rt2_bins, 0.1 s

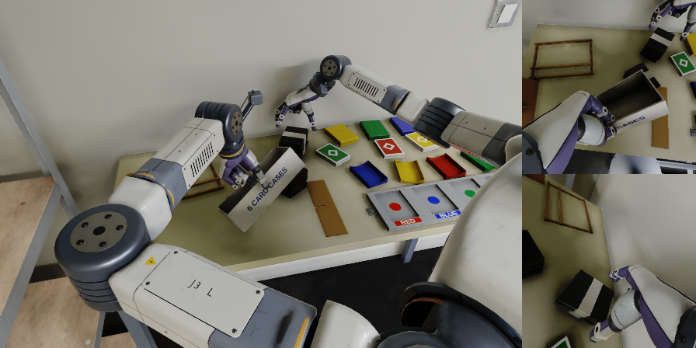R 742 -323 85, 0 0 -100, 86 52 0, 96, tips 15 -12 123, 24 106 124, 7 106 125, -10 40 66, -22 40 59. L 547 -12 143, -50 -37 -78, -85 5 52, 0, tips 14 -38 124, 23 -49 125, 7 -51 125, -10 -43 56, -22 -42 51. Base. Camera 69 378 671, 60 -49 -63, -65 -76 -3

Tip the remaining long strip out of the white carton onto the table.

0 128 128 128 128 128 128 0 128 128 128 128 128 128 128 128 128 128 128 128 128 128 128 131 135 127 134 115 123 255 128 128 128 128 128 128 128 128 128 128 128 128 128 128 128 128 128 128
